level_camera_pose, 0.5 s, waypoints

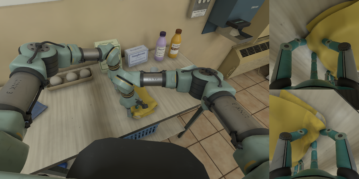R -17 572 337, 9 100 4, -90 10 -42, 41, tips 0 -30 147, 24 14 146, -23 14 147. L -97 572 511, 8 100 3, 91 -8 42, 49, tips 0 33 147, 27 -17 147, -28 -16 147. Base. Head 5 50. Camera 1451, 0 77 64, 100 0 0
R496643334509600504410510458041t500500500i500500500m500500500 L476643378508600503591492542049t500500500i500500500m500500500 B500500500 E500500

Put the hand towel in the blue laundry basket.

R497644335508600503409509459028t500501500i493496500m508495500 L478644378507600503591493541032t500491500i492505500m509506499
